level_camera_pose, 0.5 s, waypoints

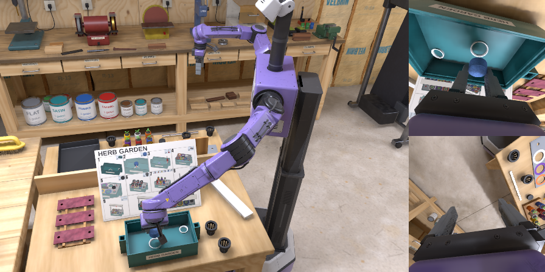R 8 839 1815, 0 100 0, -14 0 -99, 94. L -148 1061 859, -9 93 36, -97 0 -25, 38. Base. Camera 1152, 2 59 81, 100 -4 0
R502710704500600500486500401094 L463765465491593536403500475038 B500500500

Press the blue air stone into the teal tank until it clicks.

L463780465491593536403500475028
